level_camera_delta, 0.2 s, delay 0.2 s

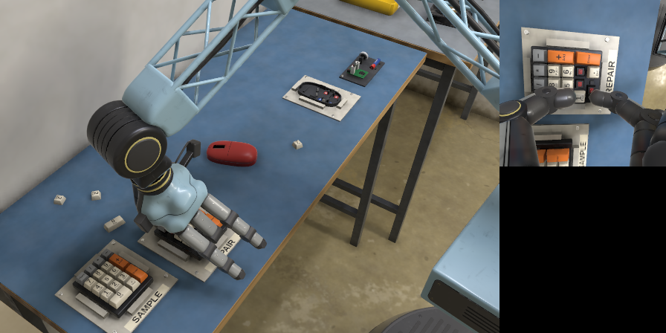R -95 739 566, 24 96 17, 83 -11 -54, 17, tips 0 -21 158, 30 124 157, 0 19 160, -30 117 163. Base. Camera 780, 1 71 70, 100 -1 0

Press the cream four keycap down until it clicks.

R497512502501500500501t500499500i500500500m500500500r500507494 B500500500
